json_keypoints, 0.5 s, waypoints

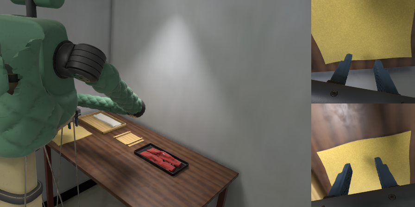R 583 206 106, 6 -2 -100, -93 36 -6, 45. L 652 376 106, 8 2 -100, -75 66 -5, 43. Base. Camera -816 -844 957, 89 30 -35, 35 -93 9
{"right": {"points": [576.1, 208.5, 225.9, 613.1, 194.1, 108.2, 553.2, 217.6, 104.1]}, "left": {"points": [642.6, 373.8, 225.8, 628.1, 396.2, 104.7, 675.3, 355.1, 107.6]}, "base": [0.0, 0.0, 0.000]}

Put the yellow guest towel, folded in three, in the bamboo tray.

{"right": {"points": [566.4, 223.5, 218.1, 600.6, 210.4, 99.3, 540.5, 234.0, 97.0]}, "left": {"points": [631.3, 385.7, 218.2, 608.6, 402.8, 97.4, 663.5, 372.5, 99.1]}}
